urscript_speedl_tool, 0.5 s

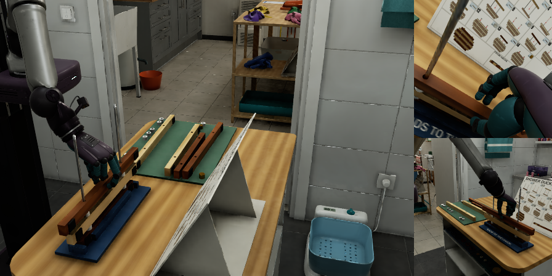R -261 569 923, 1 100 1, 95 -1 -30, 26, tips 15 26 124, 24 67 126, 6 67 125, -10 41 62, -22 40 56. Base. Camera 689, 0 44 90, 100 0 0

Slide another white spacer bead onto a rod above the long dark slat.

speedl(in_tool([0.015, -0.017, -0.057, 0.00, 0.02, 0.35]), a=5)
rq_move(185)
set_thumb([0.000, 0.000, 0.000])
set_index([0.000, 0.000, 0.000])
set_middle([0.000, 0.000, 0.000])
set_ring([0.000, 0.000, 0.006])
set_little([-0.001, -0.001, 0.006])
set_base([0.000, 0.000, 0.000])
